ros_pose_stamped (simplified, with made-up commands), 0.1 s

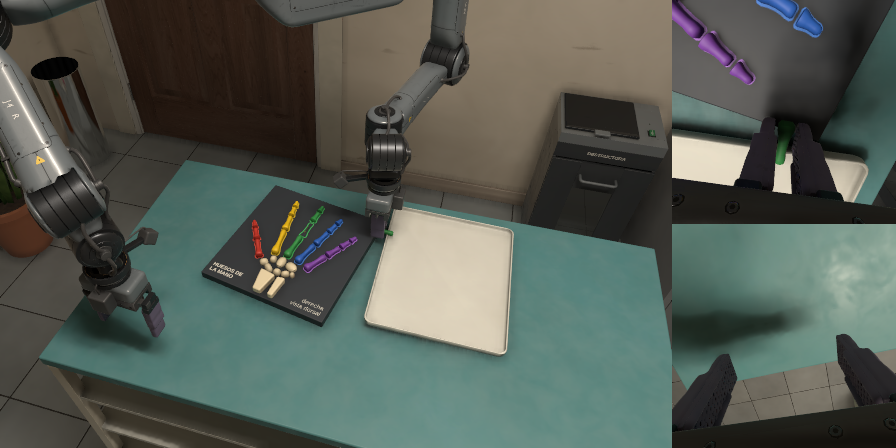R 301 -523 94, 0 0 -100, 70 72 0, 94. L 245 5 34, -1 0 -100, -75 66 0, 19. Base. Camera 948 -439 892, -63 30 -72, 43 90 0
right_pose: {position: {x: 0.3015, y: -0.5227, z: 0.0941}, orientation: {x: 0.377, y: 0.926, z: -0.001, w: 0.001}}
right_gripper: {position: 0.0940}
left_pose: {position: {x: 0.2451, y: 0.0046, z: 0.0344}, orientation: {x: 0.411, y: -0.911, z: 0.001, w: 0.003}}
left_gripper: {position: 0.0188}
base: {forward: 0.0000, left: 0.0000, turn_left: 0.000}

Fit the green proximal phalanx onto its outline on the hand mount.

right_pose: {position: {x: 0.3015, y: -0.5226, z: 0.0940}, orientation: {x: 0.377, y: 0.926, z: -0.001, w: 0.000}}
left_pose: {position: {x: 0.2450, y: 0.0050, z: 0.0342}, orientation: {x: 0.411, y: -0.912, z: 0.000, w: 0.003}}
left_gripper: {position: 0.0288}
